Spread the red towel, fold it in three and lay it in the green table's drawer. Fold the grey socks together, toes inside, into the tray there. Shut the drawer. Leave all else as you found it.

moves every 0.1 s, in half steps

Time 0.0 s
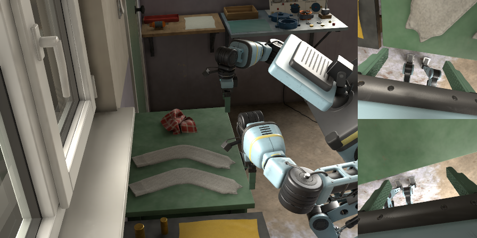C529 R538713652500600500502500600110e595675700 L546730547500600499503501600110e568686474

hold
R500496500 L500496500
R502486499e494510501 L500486500e499506503
R502472499e489510500 L500472500e500506504
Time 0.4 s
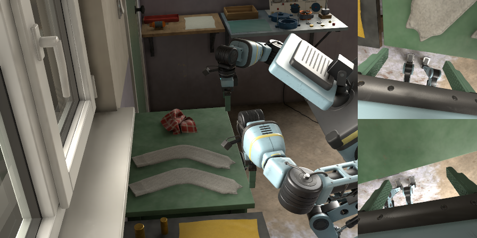C529 R538711652500600500502500600110e595676700 L546728547500600499503501600110e567686474

R500462500e492498497 L500462500e502494506
R500454500e493488494 L502454499e503484507
R502446499e492484491 L502446499e504478509
R500446500e494476492 L500446500501500502500e504472509
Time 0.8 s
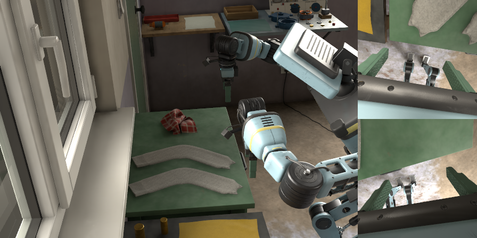C529 R538700652500600500502500600110e593674699 L546717547499600500503500600110e568683476

R500456500e497476493 L500456500e505472507
R500460500e498474494 L500460500e505472507
R499456498e497472493 L498456501e505468507
R499456498e497472493 L500456500e503468507
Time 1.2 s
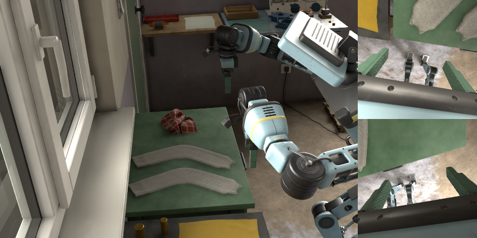C529 R538690652500600500502500600110e592668697 L546707547499600500503500600110e569677477

R500462500e498476494 L499462498e503474507
R500464500e498476496 L500464500e503474507
R500458500e499468494 L500456500e503468507
R500458500e500464496 L500458500e503470507
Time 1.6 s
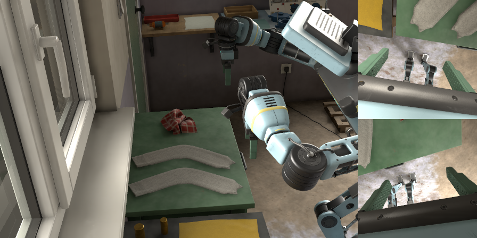C529 R538681652500600500502500600110e592662695 L546698547499600500503500600110e570671478

R500458500e503462497 L500460500e503472507
R500460500e503458497 L500460500e503472507
R500464500e503460497 L499462498e502476510
R500472500e504466498 L500472500499500498500e504482509
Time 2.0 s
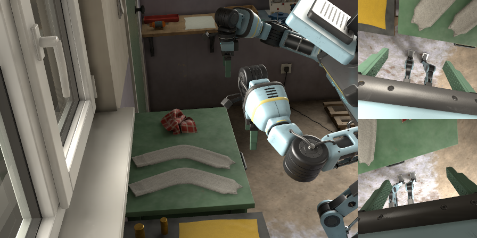C529 R538674652500600500502500600110e592653695 L546691547499600500503500600110e570665479

R498484501e504476500 L500484500e503492507
R498496501 L498496501e501502506
R500504500499500498500 Le500512504
hold
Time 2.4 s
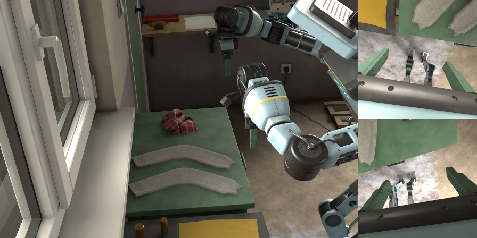C529 R538672652501600500502500600110e593650695 L546689547500600500503500600110e571665481

hold
hold
hold
B501498500
B503494500
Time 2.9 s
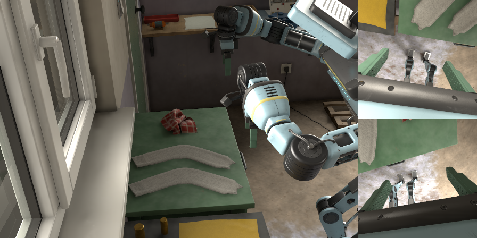C529 R538672652501600500502500600110e593650695 L546689548500600500503500600110e571665481

B504490501
L499500503 B506486501
B507483501
B509480502
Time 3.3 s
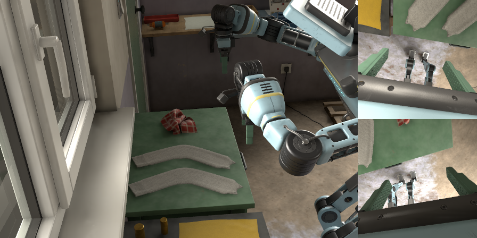C529 R535672658501600500502500600110e590650700 L544689554500600500503500600110e569665486

B510477502
B512473502
B513471502
B514468502
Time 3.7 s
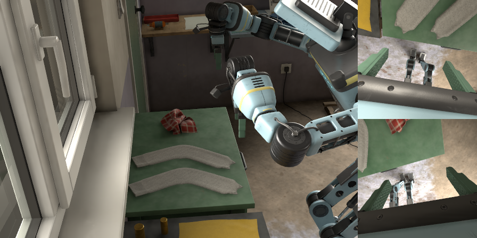C529 R530672669501600500501500600110e585650711 L539689565500600500502500600110e565665497

B514466502
B515465503
B516464503
B517462503
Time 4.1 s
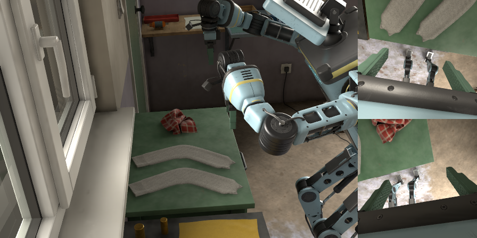C529 R523672684501600500501500600110e577650725 L533689579500600500501500600110e559665511

B517461503
B517461503
B517461503
B517461503
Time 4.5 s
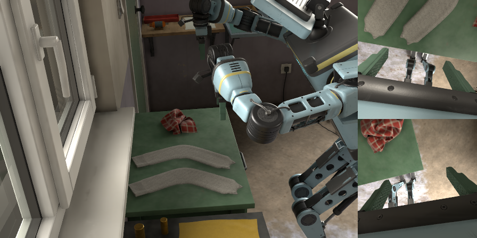C529 R515672700501600500500500600110e569650742 L526689595500600500500500600110e553665528

B517462503
B516463503
B516465503
B515466502
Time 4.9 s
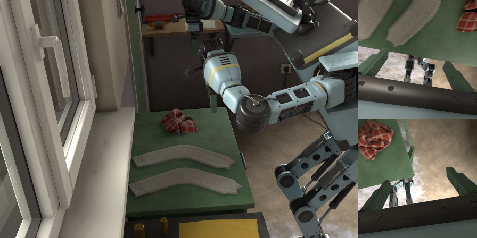C529 R507672714501600500499500600110e561650757 L519689610500600500499500600110e546665543

B514468502
B513470502
B512473502
B510476502
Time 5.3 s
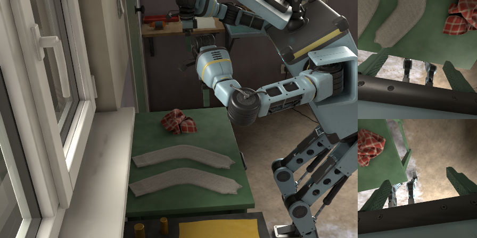C529 R501672726501600500498501600110e554650770 L513689622500600500499500600110e541665555

B509480502
B508483501
B506486501
B504489501
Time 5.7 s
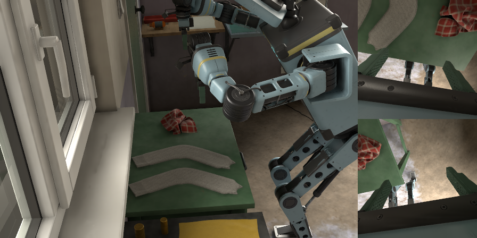C529 R497672733501600500498500600110e550650777 L510689629500600500498500600110e538665563

B503493501
hold
hold
hold
